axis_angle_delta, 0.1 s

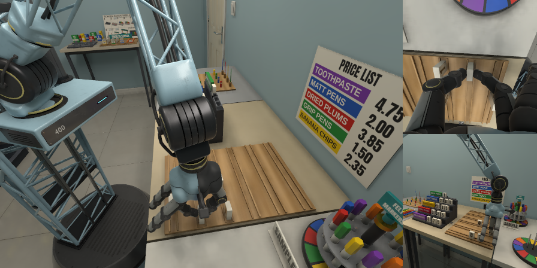R 654 -139 59, 5 2 -100, -91 -41 -5, 10, tips 0 -18 176, 30 124 158, 0 16 178, -30 123 158. Base. Camera 748 -404 525, -23 76 -61, 96 27 -3

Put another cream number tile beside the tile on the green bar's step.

position: 0.0 0.0 0.0; gripper: 0.0; thumb: 0.0 0.8 -0.4; index: 0.0 -0.7 0.6; middle: 0.0 -1.5 -0.6; ring: 0.0 -0.8 0.6
base: 0.0 0.0 0.0
